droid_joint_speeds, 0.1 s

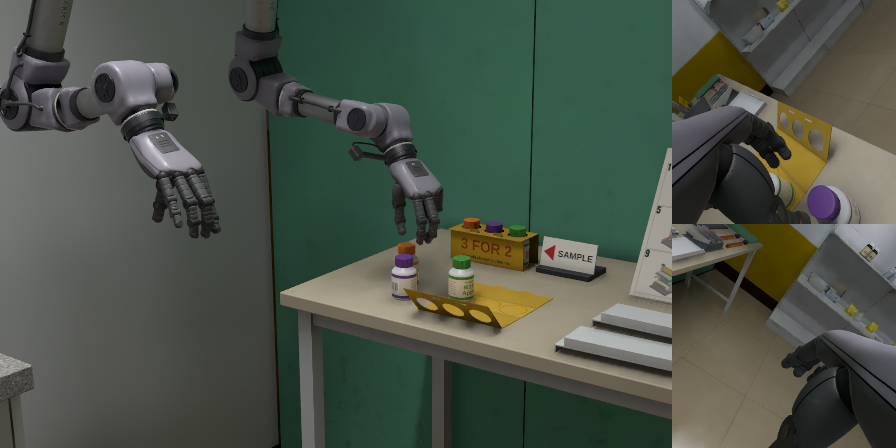R joints -26 7 132 3 -68 5, 330 -290 272, 0 0 -100, 100 0 0, 96, tips 15 -12 123, 26 105 124, 5 106 125, -16 106 122, -40 102 103. L joints -23 5 107 17 -48 -21, 332 267 131, 0 1 -100, -95 30 0, 55, tips 15 -11 124, 24 -82 125, 5 -82 126, -11 -40 66, -27 -38 59. Torso joints 757. Base. Camera 1527 -1287 676, -64 72 -26, 75 66 -2

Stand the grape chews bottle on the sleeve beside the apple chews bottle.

[0.00, 0.02, 0.00, 0.01, 0.00, 0.01, 0.00, 0.000, 0.000, 0.000, 0.000, 0.000, 0.000, 0.000, 0.000, 0.000, 0.000, 0.000, 0.000, 0.000, 0.000, 0.000, 0.05, 0.05, -0.23, 0.46, 0.01, -0.70, 0.43, 0.000, 0.000, 0.000, 0.000, 0.000, 0.000, 0.000, 0.000, 0.000, 0.000, 0.000, 0.000, 0.000, 0.000, 0.000, 0.000, 0.000, 0.000, 0.00]
